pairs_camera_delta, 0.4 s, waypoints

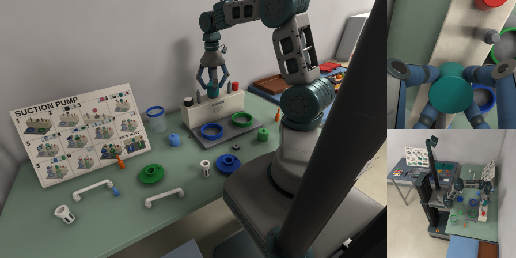R 92 -206 851, 9 80 59, 7 59 -81, 51, tips 0 -35 156, 34 0 157, 0 35 157, -36 0 157. Base. Camera 534, -9 -80 -59

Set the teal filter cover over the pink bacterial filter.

position x=+0 y=+7 z=+4 rotation rx=+0.1 ry=+0.1 rz=+0.2 grip=-15 thumb thumb_x=+0 thumb_y=+13 thumb_z=-5 index index_x=-20 index_y=-1 index_z=-8 middle middle_x=+0 middle_y=-19 middle_z=-8 ring ring_x=+22 ring_y=-1 ring_z=-9 | base forward=+0 left=+0 turn_left=+0.0
